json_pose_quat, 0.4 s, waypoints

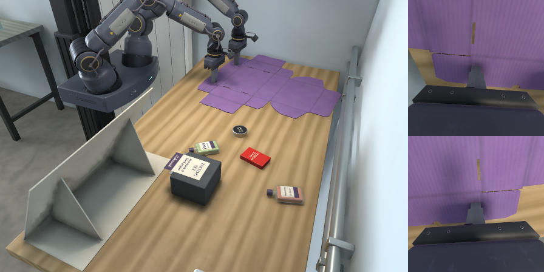R 498 109 785, 0 0 -100, -19 -98 0, 0. L 539 326 785, 0 0 -100, -19 -98 0, 0. Base. Camera 929 -1087 1459, -29 73 -62, 93 38 0
{"right": {"position": [0.498, 0.109, 0.785], "rotation": [0.000, -0.995, 0.095, -0.001], "gripper": 0.000}, "left": {"position": [0.539, 0.326, 0.785], "rotation": [0.002, -0.995, 0.096, 0.001], "gripper": 0.000}, "base": [0.000, 0.000, 0.000]}

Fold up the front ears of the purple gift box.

{"right": {"position": [0.495, 0.100, 0.782], "rotation": [-0.002, -0.996, 0.091, 0.000]}, "left": {"position": [0.534, 0.317, 0.782], "rotation": [0.001, -0.996, 0.092, 0.001]}}
